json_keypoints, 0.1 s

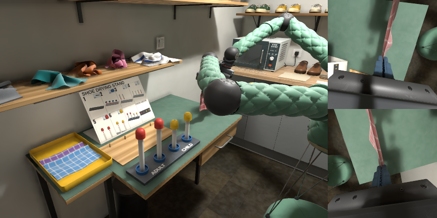R 710 77 217, 21 23 -95, 98 1 22, 3. L 707 246 218, 22 -22 -95, -97 -1 -22, 3. Base. Camera 92 1276 645, 61 -67 -42, -74 -67 0
{"right": {"points": [684.3, 49.8, 330.8, 698.6, 77.2, 214.3, 720.6, 77.5, 219.2]}, "left": {"points": [681.1, 273.2, 332.4, 696.4, 246.2, 215.9, 718.6, 246.5, 221.0]}, "base": [0.0, 0.0, 0.000]}

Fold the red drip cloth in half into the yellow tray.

{"right": {"points": [684.0, 24.9, 355.3, 690.8, 51.8, 237.9, 715.7, 52.2, 242.1]}, "left": {"points": [682.5, 247.4, 357.5, 689.5, 220.7, 240.0, 714.7, 221.1, 244.2]}, "base": [0.0, -0.1, 0.001]}
